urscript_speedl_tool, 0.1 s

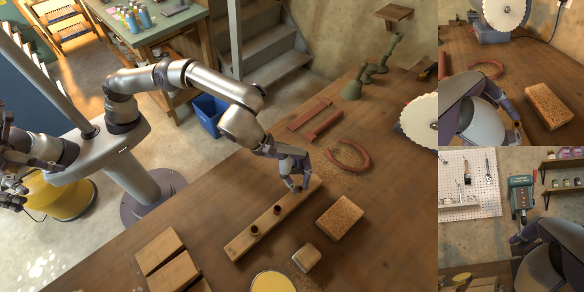R -471 392 225, 85 50 -19, 13 -54 -83, 106, tips 16 -12 136, 28 115 137, 6 116 138, -18 116 134. L 150 545 244, 20 78 -59, -88 -12 -46, 0, tips 16 -38 136, 24 -64 138, 6 -32 82, -11 -28 72. Camera 611, -10 80 59, 99 12 0

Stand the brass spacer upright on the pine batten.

speedl(in_tool([0.000, 0.000, 0.000, 0.00, 0.00, 0.00]), a=5) # right
rq_move(0) # right
set_thumb([0.000, 0.000, 0.000]) # right
set_index([0.000, 0.000, 0.000]) # right
set_middle([0.000, 0.000, 0.000]) # right
set_ring([0.000, 0.000, 0.000]) # right
speedl(in_tool([-0.004, -0.002, 0.008, 0.00, 0.00, 0.00]), a=5) # left
rq_move(255) # left
set_thumb([0.000, 0.000, 0.000]) # left
set_index([0.000, 0.000, 0.000]) # left
set_middle([0.000, -0.003, 0.018]) # left
set_ring([0.000, 0.000, 0.015]) # left
